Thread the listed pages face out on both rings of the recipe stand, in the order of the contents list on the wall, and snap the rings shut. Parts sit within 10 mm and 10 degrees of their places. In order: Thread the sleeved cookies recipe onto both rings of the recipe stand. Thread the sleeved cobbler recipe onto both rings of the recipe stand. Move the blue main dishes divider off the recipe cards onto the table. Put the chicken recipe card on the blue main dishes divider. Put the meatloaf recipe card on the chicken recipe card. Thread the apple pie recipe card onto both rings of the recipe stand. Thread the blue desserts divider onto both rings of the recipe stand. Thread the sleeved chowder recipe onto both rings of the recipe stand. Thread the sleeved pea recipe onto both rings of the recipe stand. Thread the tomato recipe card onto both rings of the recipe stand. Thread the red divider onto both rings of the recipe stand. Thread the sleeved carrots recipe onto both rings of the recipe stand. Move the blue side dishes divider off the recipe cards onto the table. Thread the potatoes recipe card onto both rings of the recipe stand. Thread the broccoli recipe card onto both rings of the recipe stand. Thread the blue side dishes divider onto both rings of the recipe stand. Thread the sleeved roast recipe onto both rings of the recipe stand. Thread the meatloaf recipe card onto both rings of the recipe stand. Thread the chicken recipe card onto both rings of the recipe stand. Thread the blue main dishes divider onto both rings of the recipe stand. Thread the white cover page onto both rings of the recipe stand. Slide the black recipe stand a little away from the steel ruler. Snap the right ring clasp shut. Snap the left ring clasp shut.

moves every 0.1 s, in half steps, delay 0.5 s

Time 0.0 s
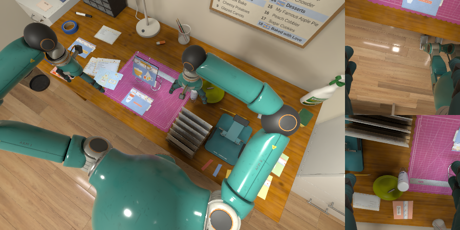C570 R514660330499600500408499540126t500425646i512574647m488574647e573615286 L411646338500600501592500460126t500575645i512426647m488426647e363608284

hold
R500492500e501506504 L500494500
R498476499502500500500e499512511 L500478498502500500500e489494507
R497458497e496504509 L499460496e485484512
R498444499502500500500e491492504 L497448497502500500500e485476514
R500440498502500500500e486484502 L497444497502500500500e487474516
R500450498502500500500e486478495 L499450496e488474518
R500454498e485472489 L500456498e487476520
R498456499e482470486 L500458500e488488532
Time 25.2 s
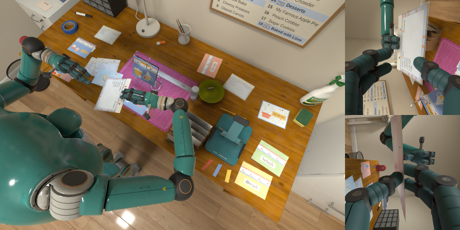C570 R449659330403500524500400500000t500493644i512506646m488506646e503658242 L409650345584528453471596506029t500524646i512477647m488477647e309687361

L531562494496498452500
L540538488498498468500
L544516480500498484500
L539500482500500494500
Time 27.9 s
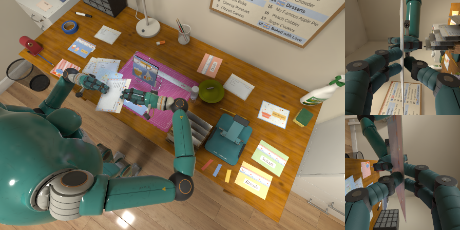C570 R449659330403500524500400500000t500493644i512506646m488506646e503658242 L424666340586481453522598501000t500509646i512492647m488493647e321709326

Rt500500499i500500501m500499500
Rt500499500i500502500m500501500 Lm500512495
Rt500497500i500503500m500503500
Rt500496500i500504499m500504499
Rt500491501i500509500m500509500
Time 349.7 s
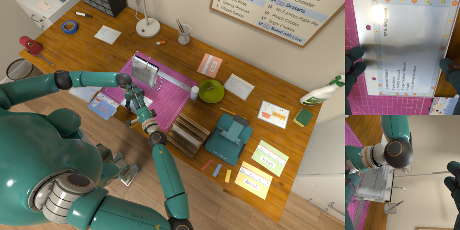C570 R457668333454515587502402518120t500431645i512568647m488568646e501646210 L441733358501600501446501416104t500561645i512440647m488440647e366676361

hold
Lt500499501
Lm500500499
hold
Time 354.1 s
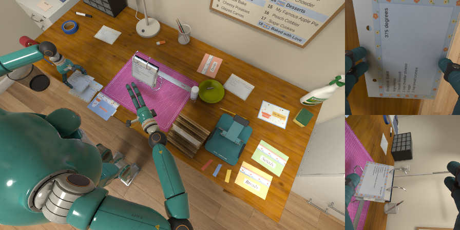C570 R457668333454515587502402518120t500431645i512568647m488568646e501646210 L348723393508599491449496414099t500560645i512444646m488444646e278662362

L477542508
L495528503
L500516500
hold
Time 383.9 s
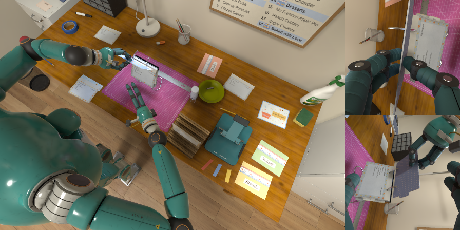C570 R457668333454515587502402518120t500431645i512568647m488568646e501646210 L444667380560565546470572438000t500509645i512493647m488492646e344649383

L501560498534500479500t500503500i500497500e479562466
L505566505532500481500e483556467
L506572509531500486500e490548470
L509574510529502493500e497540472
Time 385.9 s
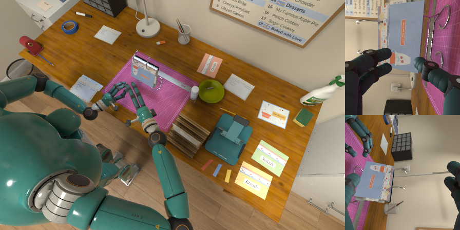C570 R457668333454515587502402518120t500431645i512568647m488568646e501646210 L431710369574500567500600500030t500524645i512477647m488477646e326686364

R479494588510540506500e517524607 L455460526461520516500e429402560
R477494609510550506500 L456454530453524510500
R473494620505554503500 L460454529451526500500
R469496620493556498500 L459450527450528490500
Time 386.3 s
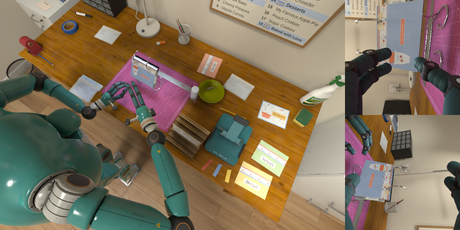C570 R457667336457515589503402518120t500431645i512568647m488568646e501646212 L430708370575505566497600497030t500524645i512477647m488477646e324685365

R467496612484554494500e445532694 L457446524456528482500
R469496587480544493500e440510662 L458450513470528479500
R477496562482534494500e444500618 L462456504484524479500
R484498552484530496500e444498597 L465458499491524482500
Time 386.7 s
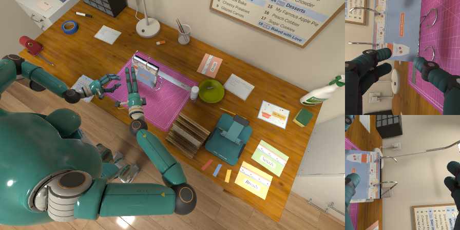C570 R453666356486508599511401510120t500431645i512568647m488568646e504651233 L421701375583529548485594471030t500524645i512477647m488477646e310666376

R485496553486528495500e439496592 L464456497498524484500
R482498560488530495500e430494588 L459458494508526490500
R484496566491532496500e421490586 L456452489516526492500
R488498567491530496500 L453446487523528494500
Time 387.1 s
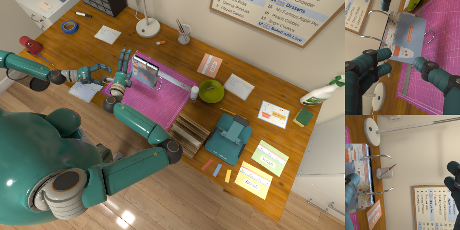C570 R447666377521518596511402516120t500431645i512568647m488568646e495658271 L412690378593528522487585449030t500524645i512477647m488477646e290648376

R505510569493522498500 L449442480531534498500
R523512566498512499500 L448432474536540503500
R532512543 L451430471537544509500
R527508518 L455430470534546510500
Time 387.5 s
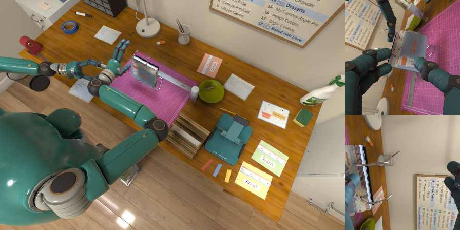C570 R445665389542526587512403522120t500431645i512568647m488568646e482658291 L404680377598519505486587452030t500524645i512477647m488477646e276651366

R517504504 L458428472527548508500
R501500498 L462432473519546501500
R486496487e500496502 L472444480511536495500
R478490473e502496500 L484462487502522493500
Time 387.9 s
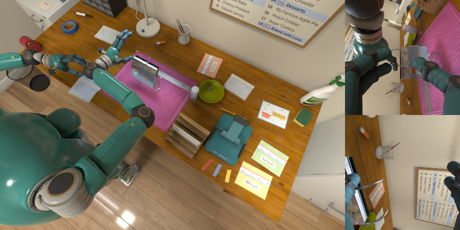C570 R447667403554528579514404525120t500431645i512568647m488568646e469656304 L392668372596521484475594478030t500524645i512477647m488477646e266652356

R489486451e517500487 L494482493499512496500
R512486435e538504470
R553492433e561504449
R582498448e569500439 L500500500
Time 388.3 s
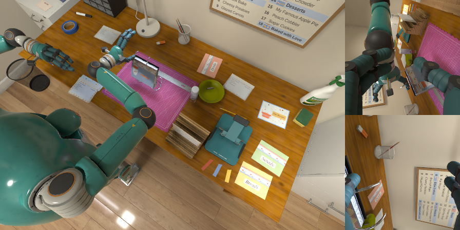C570 R450667403554528579514404524120t500431645i512568647m488568646e469656303 L383653366586530459469595505030t500524645i512477647m488477646e266643358

R580510492e548498455
R561516528e518496483
R543514530
R532508512
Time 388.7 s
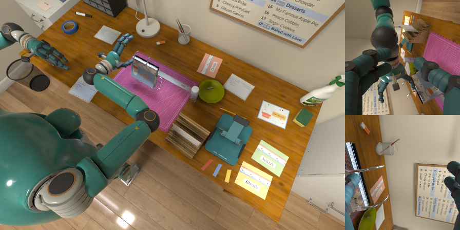C570 R449665392553528580514404524120t500431645i512568647m488568646e474656300 L382650364583528452472596508030t500524645i512477647m488477646e267644359

R521502501
R509500496
R494496491
R479492483
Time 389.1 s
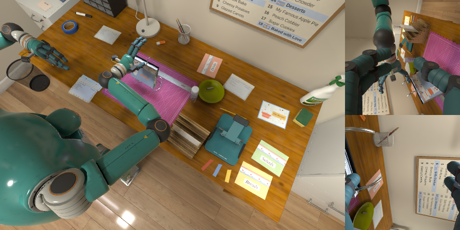C570 R465667391554528580514404524120t500431645i512568647m488568646e484656291 L382650364583528452472596507030t500524645i512477647m488477646e267644359

R467486461
R463482435502494501500e515500480
R470486415505478503500e546498439
R482496406510462506500e568500394
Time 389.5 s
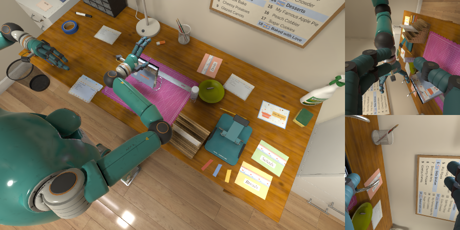C570 R468667391553528580514404524120t500431645i512568647m488568646e485655289 L382650364583528452472596507030t500524645i512477647m488477646e267644359

R496504412517452508500e573500359
R504506420523448509500e566492338
R504510418522446507500e551482328
R503510415518444506500e532470329
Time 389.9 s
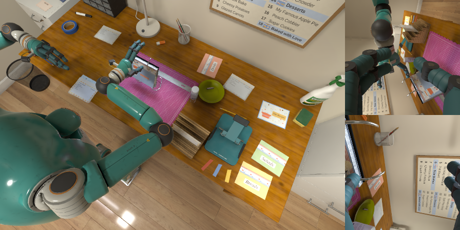C570 R461664382550527582514404524120t500431645i512568647m488568646e487656287 L382650364583528452472596507030t500524645i512477647m488477646e267644359

R501508409509444504500e516454339
R498510405502442501500e502450355
R496510412495444497500e488460381
R499512424493448496500
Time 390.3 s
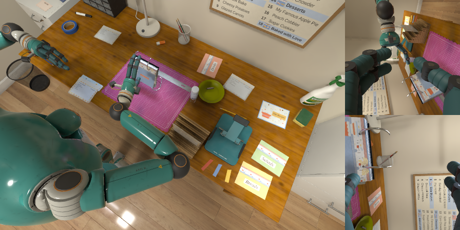C570 R459665364518517597512402515120t500431645i512568647m488568646e501655259 L382650364583528452472596507030t500524645i512477647m488477646e267644359

R500506444495460497500
R503508464498476500500
R502500483500488500500
hold
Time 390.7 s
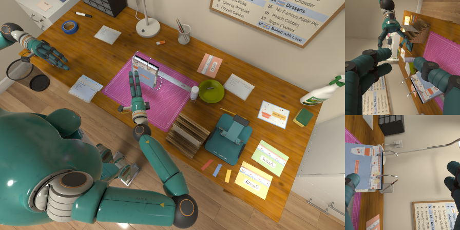C570 R458666344477512597507401514120t500431645i512568647m488568646e505647225 L382650364583528452472596507030t500524645i512477647m488477646e267644359

hold
hold
R506500499501496496500t500506500i500495500m500495500 L505500497500498498500
R513502495501492487500t500513500i500488500m500488500 L511500495497498497500
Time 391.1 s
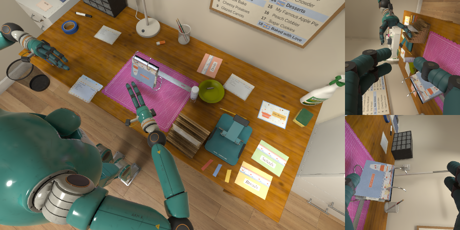C570 R457668333454516588502402518120t500431645i512568647m488568646e501646211 L382650364583528452472596507030t500524645i512477647m488477646e267644359

R520502491498486478500i500488500m500488500 L513500495494496493500
R524500490496482468500t500508500i500488500m500488500e509460504 L515500494493492489500
R525500492494480462500t500505500i500488500m500488500e511450510 L515500494490488486500
R526502495494480460500t500504500i500488500m500488500e511446518 L517500496488488485500
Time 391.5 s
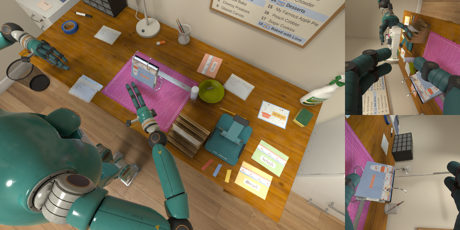C570 R457668333453516587501402519119t500431646i512568647m488567646e501646210 L382650364583528452472596507030t500524645i512477647m488477646e267644359

R526498497493478458500t500505500i500488500m500488500 L517496496485486483500
R525502500491480457500t500507500i500488500m500488500 L519502495483484482500
R525502500491480457500t500509500i500488500m500488500 L522502496484484479500
R524500498491480457500t500509500i500488500m500488500 L522500496485484481500
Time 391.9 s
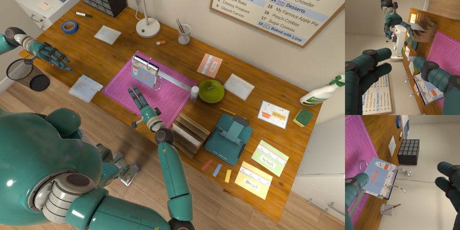C570 R461668331448527581481404520092t500444646i512553647m488553647e502641210 L385650363587521455477597502030t500524645i512477647m488477646e267647358

R524500496491480457500t500509500i500488500m500488500 L524498496485482481500
R525500494491482457500t500509500i500488500m500488500 L528500495485482481500
R529500491491480457500t500512500i500488500m500488500 L531502494485480483500
R529500486491478459500t500512500i500488500m500488500 L535500493486480485500
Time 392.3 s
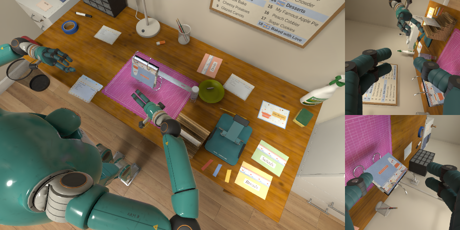C570 R467668330448548571450416519070t500451646i512539647m488538647e504630215 L389649362593505463491599489030t500524645i512477647m488477646e267656355

R530500480492476461500t500512500i500495500m500495500 L543500491487480489500
R532502473492474461500t500513500i500495500m500495500 L551500489490480492500
R537502468492472463500t500513500 L554502484496484499500
R539502465492470463500t500503499i500496499m500496499 L553502480500490508500
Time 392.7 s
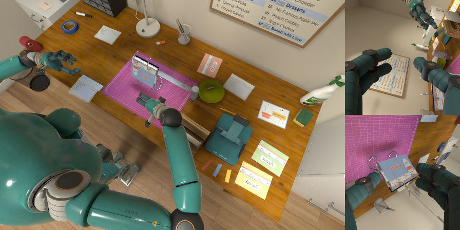C570 R472669329457568560423438516045t500462646i512525647m488524647e505624220 L395649362596488476507597478030t500524645i512477647m488477646e269668350

R540500461493468465500t500506497i500493498m500493498 L544502480506498517500
R543500458493466467500t500503499i500498499m500498499 L533502483512506522500
R544502456494464470500t500509498i500495499m500496499 L519504487514512523500
R544504454494464470500t500513496i500493497m500493497 L509502487514516523500
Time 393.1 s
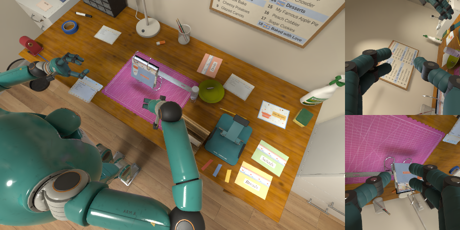C570 R479669324469582548407464503021t500477646i512516647m488516647e505620221 L405649360597479492518594471030t500524645i512477647m488477646e275675350

R544504456496464470500t500499501i500503501m500503501 L501500487514518521500
R545502457496462470500 L495500489513518519500
R545504457496462470500t500493503 L491500488513520517500
R543506460496464470500 L489498488512522515500
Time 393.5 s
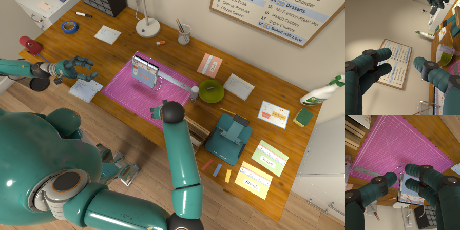C570 R488670315481591537403488481010t500484644i512511646m488511645e504617219 L414649355599491490506597477030t500524645i512477647m488477646e281659366

R541510467498466468500 L487498489510522516500
R540516471497468466500 L485498489510524516500
R540526477499470465500 L484498487509524512500
R537536482499474465500 L485500489509520510500e500492502
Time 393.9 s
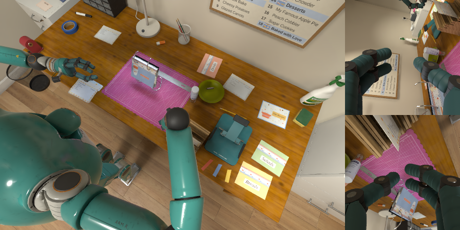C570 R498670305493595531411508455009t500486644i512512646m488512646e501613213 L414650353597508478489599488030t500524645i512477647m488477646e283640373

R529546493499480473500 L489498488508518508500
R523550500500488484500 L495498489506514507500
R514542505500494492500 L501498489503510503500
R508528506 L506500490502506501500
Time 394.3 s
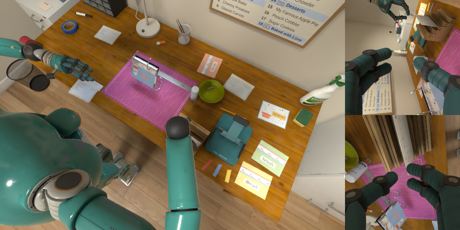C570 R507673297509595528429526434011t500485645i512514646m488513646e498609207 L410650350591521463477597499030t500524645i512477647m488477646e283631374

R503514503
hold
hold
hold
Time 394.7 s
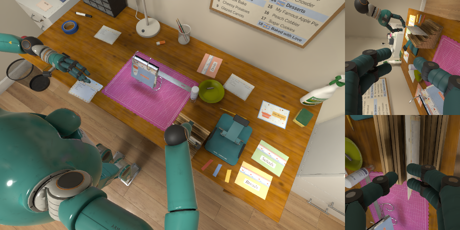C570 R514683296522593530444537426012t500485645i512514646m488514646e498610206 L408650347584528454472596507030t500524645i512477647m488477646e284629375

R498510500
R498522500
R498528500
R500528500
R500528500
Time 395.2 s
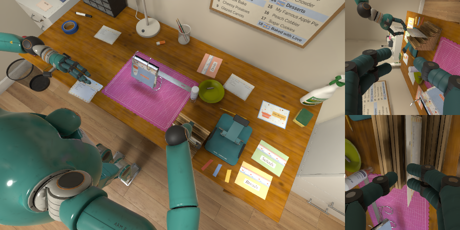C570 R514686297522593530444537426012t500485645i512514646m488514646e499612207 L409650346583528453472596508030t500524645i512477647m488477646e286629376

R500524500
R500514500
hold
hold
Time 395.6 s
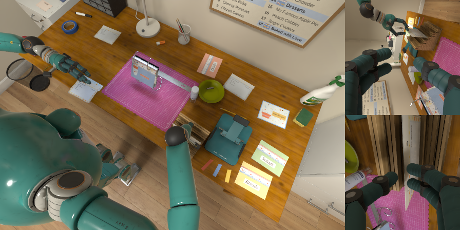C570 R514689297522593530444537426012t500485645i512514646m488514646e500614208 L409650346583528453472596508030t500524645i512477647m488477646e286629376

Rt500504500i500496500m500496500
hold
Rt500504500i500495500m500495500
R500500500t500504500i500495500m500495500
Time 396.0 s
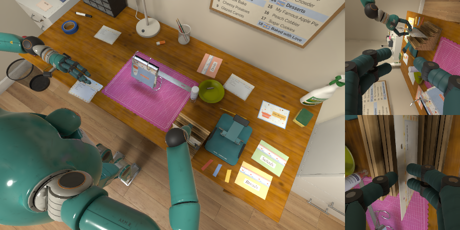C570 R514694297522593530444537426012t500485645i512514646m488514646e500616209 L409650346583528453472596508030t500524645i512477647m488477646e286629376

Rt500504500i500495500m500495500
Rt500504500i500495500m500495500
Rt500502499i500498499m500499499
Rt500506497i500496498m500496498
Rt500510494i500493496m500494496
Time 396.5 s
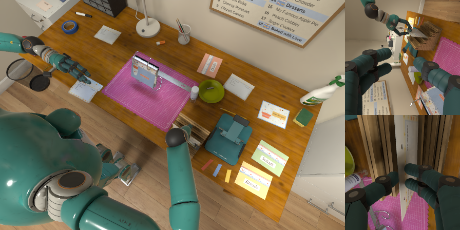C570 R514694297522593530444537426004t500488645i512510646m488510646e500616209 L409650346583528453472596508030t500524645i512477647m488477646e286629376

Rt500510495m500493496
Rt500510496i500492497m500492497
Rt500510496
hold
Rm500493497
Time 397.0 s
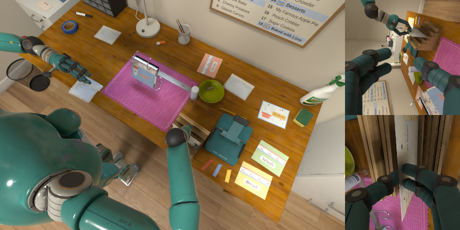C570 R514694297522593529444537426000t500491645i512507647m488507647e500616209 L409650346583528453472596508030t500524645i512477647m488477646e286629376

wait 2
R500490502498500500500
R502480501493500504500
R505470503484500510500
R505462505475500517500
R506448507471500522500
R506434507469500523500e518510555
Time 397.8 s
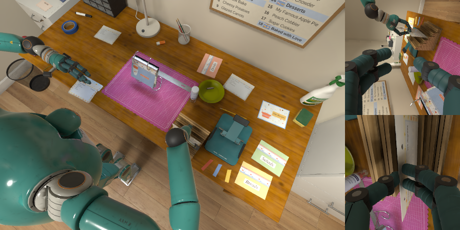C570 R514694297522593529444536425000t500492645i512506647m488506646e500616209 L409650346583528453472596508030t500524645i512477647m488477646e286629376

R501418506475500517500e512494548
R497410505485500512500
R483410513488508518500
R466424521485516529500
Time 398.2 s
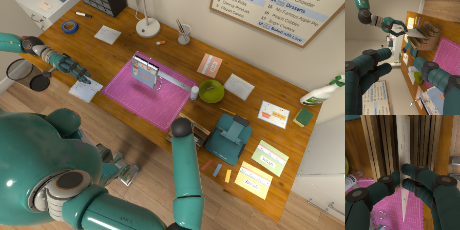C570 R515687297513598517441521422000t500492645i512506647m488506646e502617213 L409650346583528453472596508030t500524645i512477647m488477646e286629376

R447452534484524535500
R435478544485532539500
R428494548486538541500
R424500549488540542500
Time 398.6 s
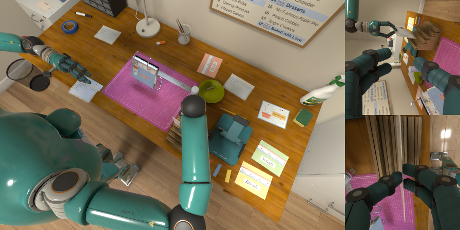C570 R514669298499600502439501420000t500493645i512506647m488506646e505617222 L409650346583528453472596508030t500524645i512477647m488477646e286629376

R424500549488538542500
R427502546488536542500
R428502541489532544500
R431502536488530549500
